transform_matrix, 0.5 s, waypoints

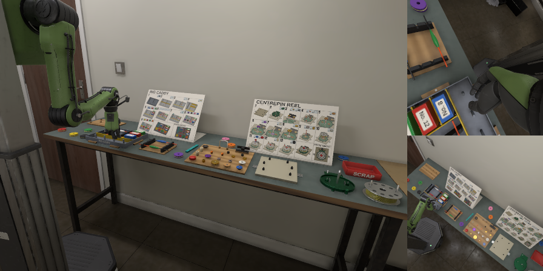R 346 -176 72, 56 18 -81, -77 -25 -59, 14, tips 15 33 124, 24 61 125, 6 62 126, -10 40 66. Base. Camera -662 -825 455, 93 17 -32, 19 -98 3
matrix: 0.309 -0.767 0.562 0.346 -0.951 -0.250 0.182 -0.176 0.001 -0.591 -0.807 0.072; gripper: 0.014; thumb: 0.015 0.033 0.124; index: 0.024 0.061 0.125; middle: 0.006 0.062 0.126; ring: -0.010 0.040 0.066
base: 0.000 0.000 0.000

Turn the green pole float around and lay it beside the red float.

matrix: 0.310 -0.769 0.560 0.347 -0.951 -0.250 0.183 -0.176 -0.001 -0.589 -0.808 0.071; index: 0.023 0.061 0.126; ring: -0.010 0.041 0.065
base: 0.106 -0.012 -0.233
